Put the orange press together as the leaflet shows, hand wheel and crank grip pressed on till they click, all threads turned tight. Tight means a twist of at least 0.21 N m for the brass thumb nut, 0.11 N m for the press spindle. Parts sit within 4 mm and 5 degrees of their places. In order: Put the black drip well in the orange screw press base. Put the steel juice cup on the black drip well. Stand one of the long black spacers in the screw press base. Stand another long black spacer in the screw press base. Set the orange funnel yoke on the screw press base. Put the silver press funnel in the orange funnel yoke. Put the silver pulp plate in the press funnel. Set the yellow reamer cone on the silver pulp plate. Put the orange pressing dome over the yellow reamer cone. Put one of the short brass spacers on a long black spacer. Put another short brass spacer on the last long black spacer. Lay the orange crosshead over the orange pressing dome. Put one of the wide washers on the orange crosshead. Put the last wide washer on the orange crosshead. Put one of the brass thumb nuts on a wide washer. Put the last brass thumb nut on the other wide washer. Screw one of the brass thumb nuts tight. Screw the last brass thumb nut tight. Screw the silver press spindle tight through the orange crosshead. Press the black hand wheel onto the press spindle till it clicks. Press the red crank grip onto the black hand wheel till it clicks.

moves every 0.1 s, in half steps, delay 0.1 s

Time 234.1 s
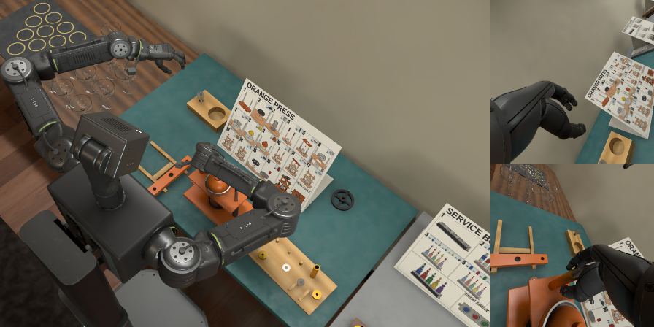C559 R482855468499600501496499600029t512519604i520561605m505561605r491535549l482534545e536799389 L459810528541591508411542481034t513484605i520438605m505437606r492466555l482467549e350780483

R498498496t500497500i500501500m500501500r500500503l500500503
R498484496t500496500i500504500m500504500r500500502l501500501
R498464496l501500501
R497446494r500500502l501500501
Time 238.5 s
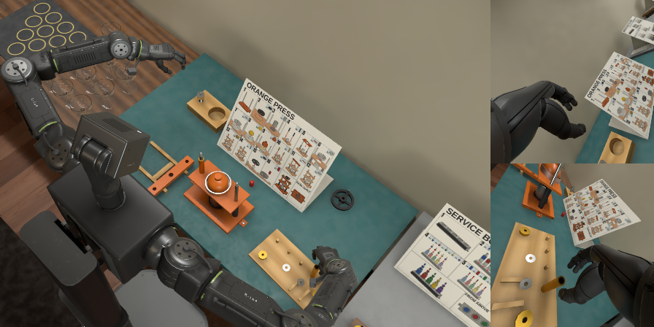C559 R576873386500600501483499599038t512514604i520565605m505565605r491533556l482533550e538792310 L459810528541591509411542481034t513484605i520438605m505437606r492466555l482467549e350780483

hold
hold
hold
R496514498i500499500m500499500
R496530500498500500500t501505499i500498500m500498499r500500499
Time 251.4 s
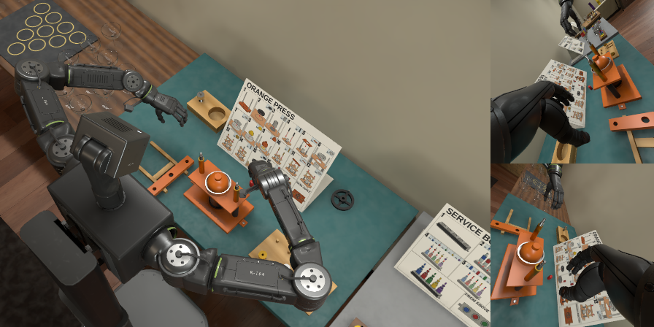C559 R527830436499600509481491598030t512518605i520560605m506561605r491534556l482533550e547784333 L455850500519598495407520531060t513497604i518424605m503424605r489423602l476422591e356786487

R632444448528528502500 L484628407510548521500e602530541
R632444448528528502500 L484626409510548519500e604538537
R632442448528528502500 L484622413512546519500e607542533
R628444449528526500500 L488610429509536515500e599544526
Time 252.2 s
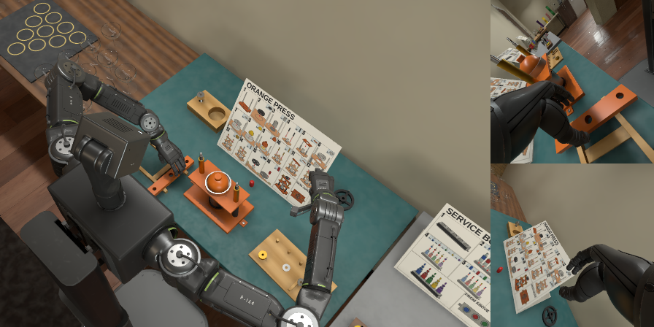C559 R567813423503593537507463593030t512518605i520560605m506561605r491534556l482533550e538784310 L452885478500600499426501567060t513497604i518424605m503424605r489423602l476422591e376793494

R529486485
R509494493504504498500 L496502498
hold
hold
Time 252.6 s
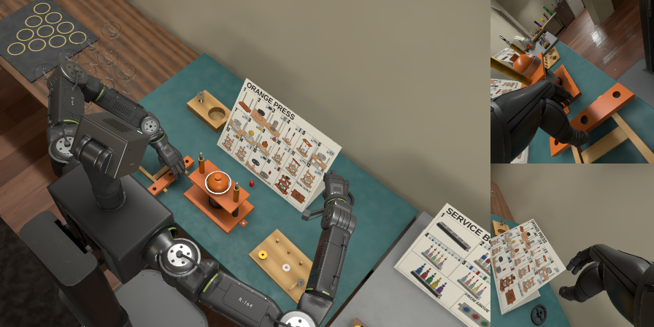C559 R574810420505591542512458590030t512518605i520560605m506561605r491534556l482533550e538784309 L452887477500600500426500568060t513497604i518424605m503424605r489423602l476422591e377794494

hold
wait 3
R496500498 L496500498
R494500501 L494500499
hold
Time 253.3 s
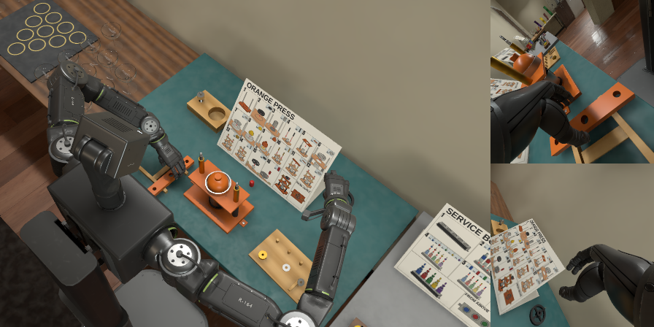C559 R574810420506591542512458590030t512518605i520560605m506561605r491534556l482533550e537784308 L452887477500600500426500568060t513497604i518424605m503424605r489423602l476422591e377795494

hold
hold
hold
L498514498502500500500t500494500i500505500m500505500r500505500l500504501
L498528498l500505501
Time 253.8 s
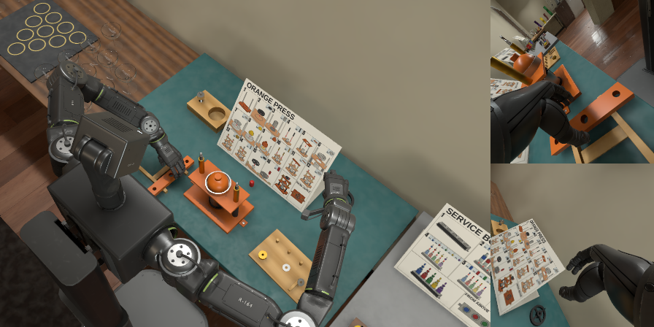C559 R574810421506591542512458590030t512518605i520560605m506561605r491534556l482533550e538784309 L452887478500600500426500568060t513497604i518424605m503424605r489423602l476422591e377795494

L498540498t500494500i500505500m500505500r500505500l500505501
L498546496i500501500m500501500r500504500l500503500
L498546496t500492500i500505500m500502500
L498540496t500498500i500502500m500501500
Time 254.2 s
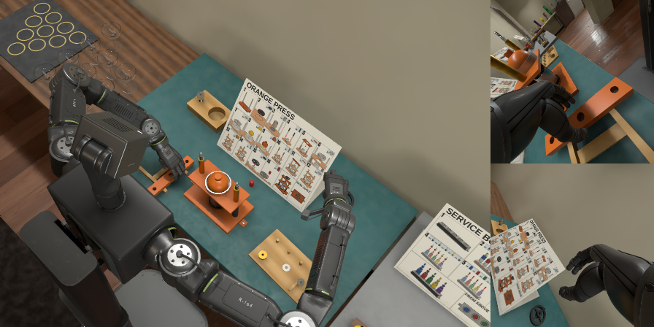C559 R574810421506591542512458590030t512518605i520560605m506561605r491534556l482533550e538784309 L452892478500600500426500568049t513491604i518429605m503429605r489429602l477428592e378798494

L498528496t500491500i500505500m500503500
Lt500503500i500499500m500501500
Li500499500
hold
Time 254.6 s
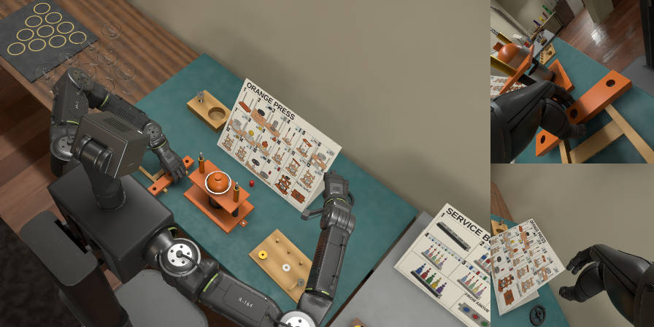C559 R574810421506591542512458590030t512518605i520560605m506561605r491534556l482533550e538784309 L452897478500600500426500568040t513484604i518433605m503431605r489431602l477429592e380801494

L496502498502500502500
hold
hold
L496500496502500500500
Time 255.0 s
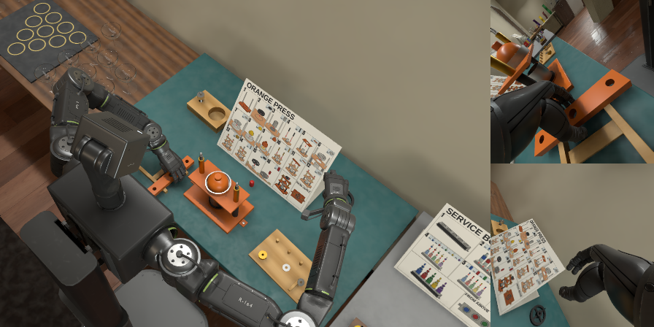C559 R574810421506591542512458590030t512518605i520560605m506561605r491534556l482533550e537784309 L452897478500600500426500568046t513489604i518432605m503431605r489431602l477429592e380801494

hold
hold
hold
Lt500497500i500503500m500503500r500503500l500503500
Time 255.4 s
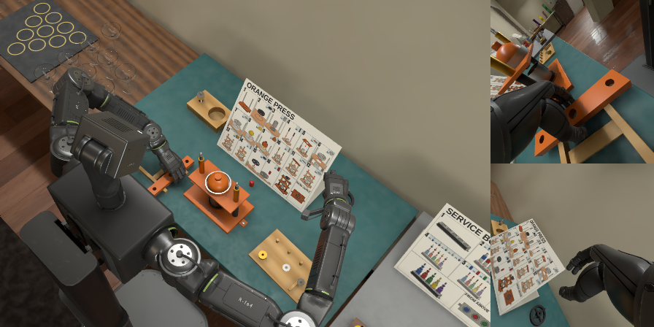C559 R574810421506591542512458590030t512518605i520560605m506561605r491534556l482533550e538784309 L452897478500600501426500568046t513489604i518432605m503431605r489431602l477429592e380801494

Lt500495500i500505500m500505500r500505500l500505500
Lt500495500i500505500m500505500r500505500l500505500
Lt500496500i500505500m500505500r500505500l500505500
Lt500496500i500505500m500505500r500505500l500505500
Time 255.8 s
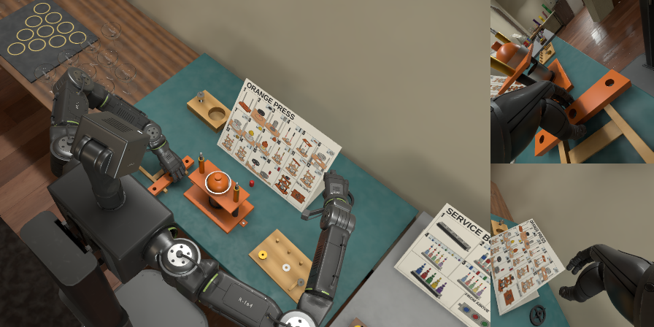C559 R574810421506591542512458590030t512518605i520560605m506561605r491534556l482533550e538784309 L452897478500600501426500568037t513485604i518436605m503436605r489436602l476434592e380801494

Li500499500m500505500r500505500l500505500
Lt500496500i500502500m500501500r500505500l500505500
Lt501484497i500508499m500503499r500501500
Lt502474492i499514497m500506498r500503499
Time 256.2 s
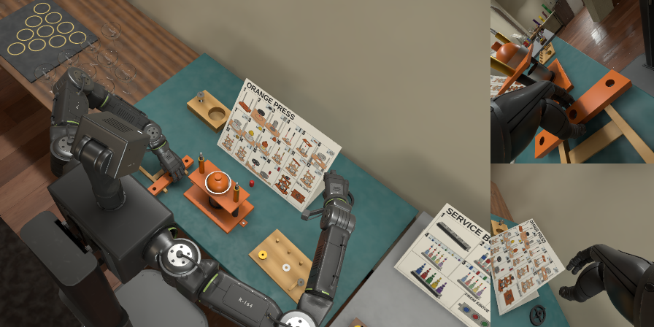C559 R574810421506591542512458590030t512518605i520560605m506561605r491534556l482533550e537784309 L452897477500600501426500568034t513484605i518438605m503438606r489439602l476440592e380801494

Lt502471490i499515496m500508497r501504499
Lt502470489i499517495m500510497l501502500
Lt502471490
hold
Ll500502500
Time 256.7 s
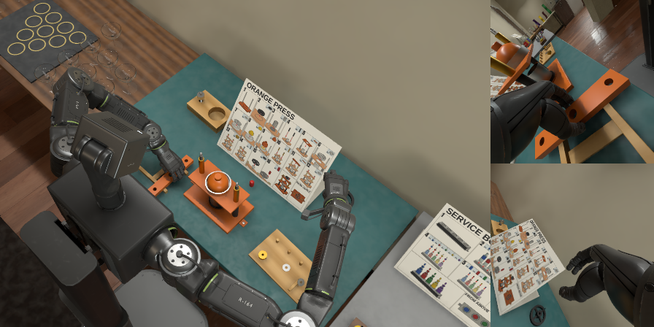C559 R574810421506591542512458590030t512518605i520560605m506561605r491534556l482533550e538784309 L452897478500600501426500568030t513482604i517439605m503439605r490439602l477441592e380801494

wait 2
L496484498e525494506
L496466498e517484507
L498450498
L496446498
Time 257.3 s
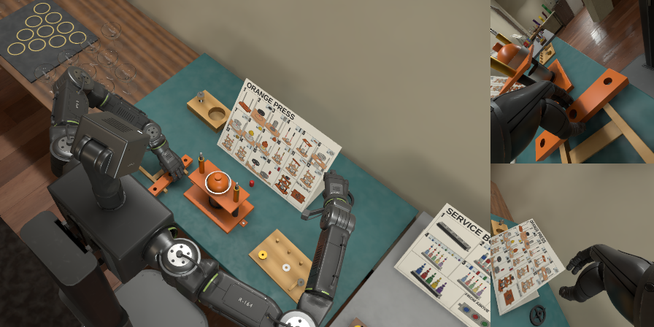C559 R574810421506591542512458590030t512518605i520560605m506561605r491534556l482533550e538784309 L452896478500600501426500568030t514482604i517439605m503439605r490440602l476443592e380799494

L496458496
L496474496
Lt500471489r500504499l500502500
hold
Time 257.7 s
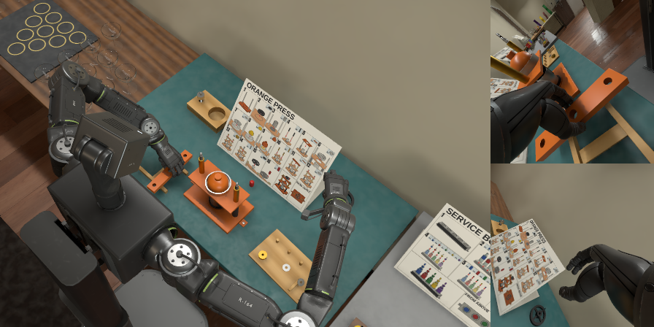C559 R574810421506591542512458590030t512518605i520560605m506561605r491534556l482533550e537784309 L452889478500600501426500568030t514482604i517439605m503439605r490440602l476443592e378795495

hold
hold
L501478508500492502500
L508456519500484502500
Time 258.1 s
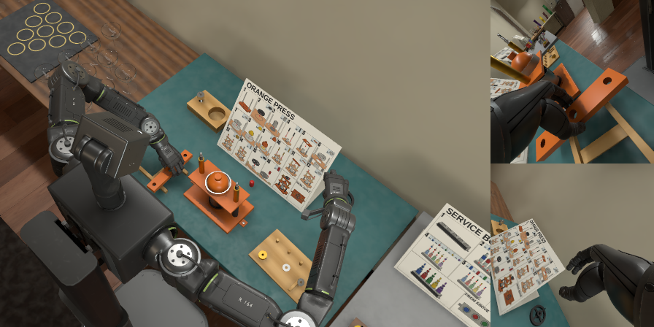C559 R574810421506591542512458590030t512518605i520560605m506561605r491534556l482533550e538784309 L452888478500600501426500568030t514482604i517439605m503439605r489440602l476444592e378795495

L515426535500470502500e498478502
L522402548502460500500
L527382556502452500500t499471489i501517495m501509497l500499500
L529370558502450500500e492458499
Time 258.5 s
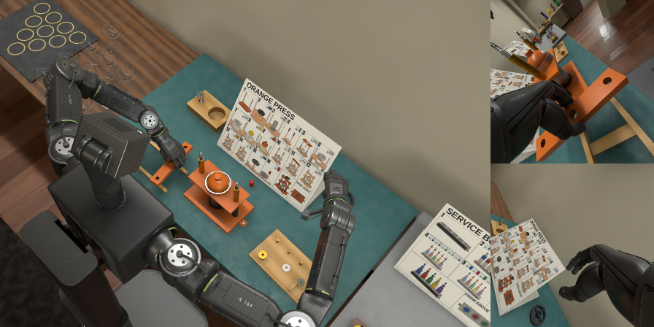C559 R574810421506591542512458590030t512518605i520560605m506561605r491534556l482533550e537784309 L454880482500600500419499558030t514482604i517439605m503439605r489440602l476444592e374790494

L531366552500448500500e494458499
R498500496 L530364544500446502500t500471490i499516496l500501500
L529364532500446502500
L528364522502444502500
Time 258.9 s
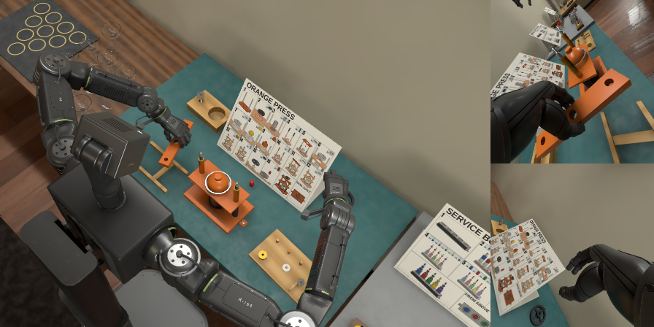C559 R574810421506591542512458590030t512518605i520560605m506561605r491534556l482533550e537784309 L459860491500600501406499535030t512482604i518440605m503439605r490439602l476443592e368783493

L533368507502444500500
L538376493500444500500e543442508
L550394470500446500500
L562414447500446500500
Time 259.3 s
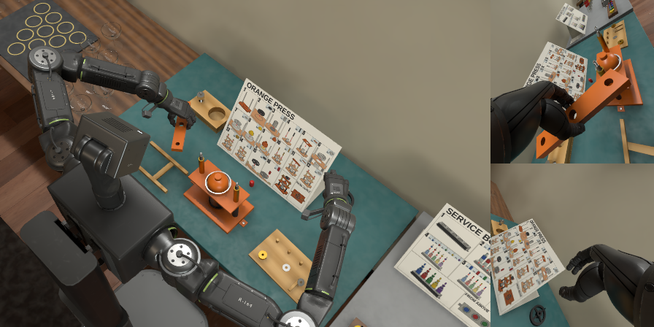C559 R574810421506591542512458590030t512518605i520560605m506561605r491534556l482533550e537784309 L465840494499600501400499506031t512482604i517440605m503439605r490439602l476444592e366776491

L576442421500446500500
L586464400500446500500
L587484390500446500500
L583498387500446498500e683466502
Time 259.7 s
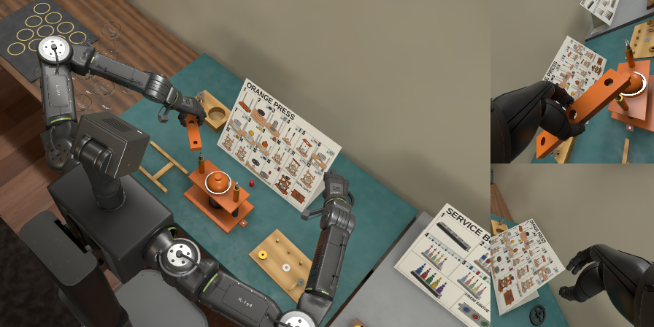C559 R574810421506591542512458590030t512518605i520560605m506561605r491534556l482533550e538784309 L475829485497600501402498478031t512482604i517440605m503439605r490439602l476444592e378767493

L575508387500444498500e686476490
L567516388500446498500e684478474
L561524392500446498500e681490462
L554532401500450498500e670494449
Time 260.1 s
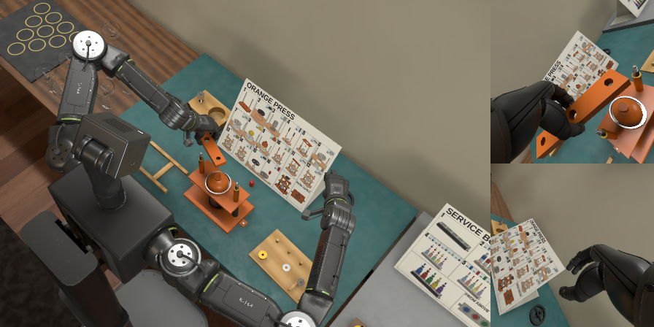C559 R574810421506591542512458590030t512518605i520560605m506561605r491534556l482533550e537784309 L488829469497600500413497451031t512482604i517439605m503439605r490439602l476444592e403761493

L539542422500462498500e638500450
L526550448500474498500t502470490e597510464
L510540471e556516479
hold
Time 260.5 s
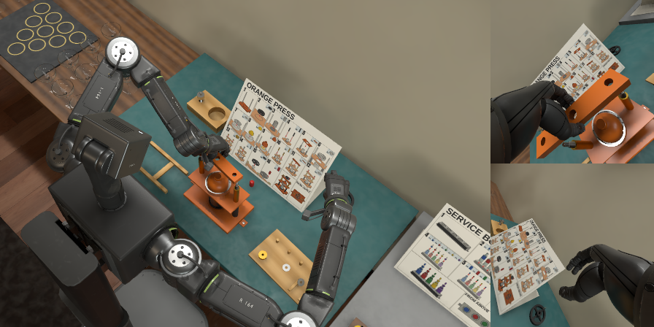C559 R575810420506591542512458590030t512518605i520560605m506561605r491534556l482533550e537784309 L496835456497600500426498433031t512482604i517439605m503439605r490439602l476444592e426758486

hold
L496504496
hold
hold
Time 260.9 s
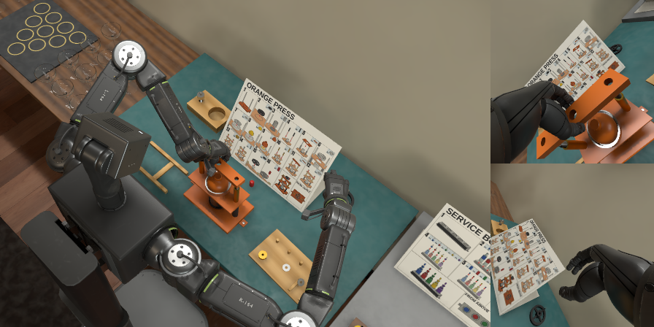C559 R574810421506591542512458590030t512518605i520560605m506561605r491534556l482533550e537784309 L496838455498600500427498431030t513482604i517439605m503439605r490439602l476444592e429759484

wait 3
R494498499
hold
L494504497498498502500
L494510497498496502500
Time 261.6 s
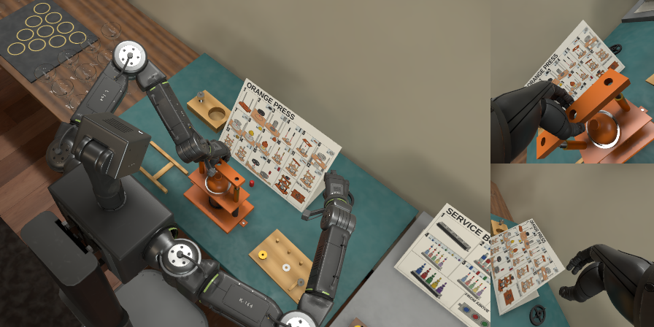C559 R574810421506591542512458590030t512518605i520560605m506561605r491534556l482533550e537784309 L496838455498600500427498431030t513482604i517439605m503439605r490439602l476444592e429759484

L494514499
L494516499498496502500
L496516498
L496516496
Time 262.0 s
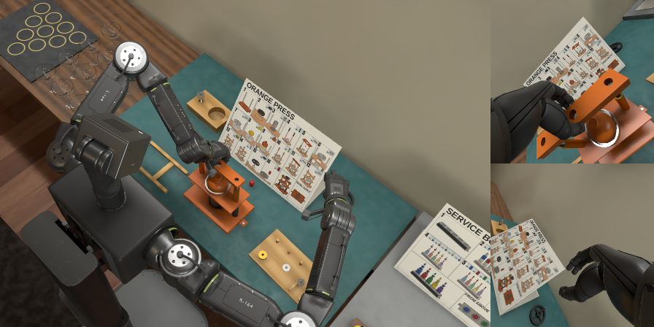C559 R574810421506591542512458590030t512518605i520560605m506561605r491534556l482533550e537784309 L496840455497600499428497430030t513482604i517439605m503439605r490439602l476444592e429760484

L496514496
L496514496
L496516496
L496516496
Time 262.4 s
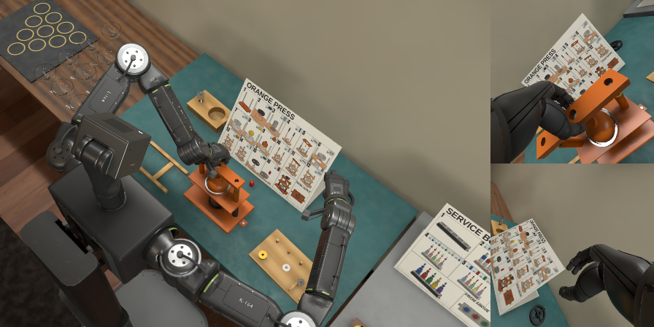C559 R574810421506591542512458590030t512518605i520560605m506561605r491534556l482533550e537784309 L496842455496600498429496430030t513482604i517439605m503439605r490439602l476444592e430762485

L496516496
L496516496
L496516496
L496516496
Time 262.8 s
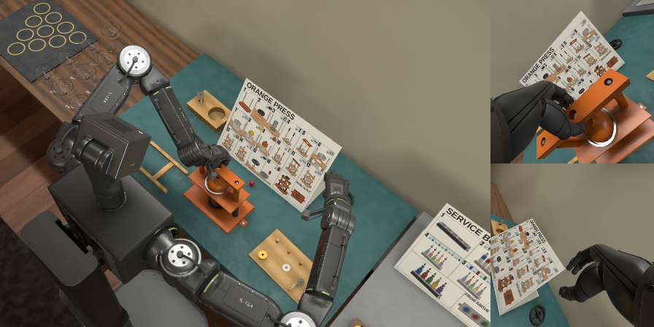C559 R574810421506591542512458590030t512518605i520560605m506561605r491534556l482533550e537784309 L496844455496600498429496430030t513482604i517439605m503439605r490439602l476444592e431764485

L496516498
L494516499
L494516497
L496516496
